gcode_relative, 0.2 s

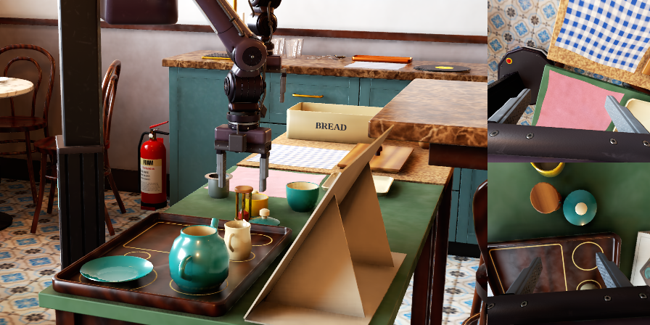R 200 -480 115, 0 0 -100, 84 -55 0, 80. L 401 105 203, 0 0 -100, 93 -37 0, 110. Base. Camera -216 -2091 557, 24 94 -23, 97 -25 1

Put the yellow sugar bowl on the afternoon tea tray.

T1 G91 G1 X13.6 Y43.6 Z0.7
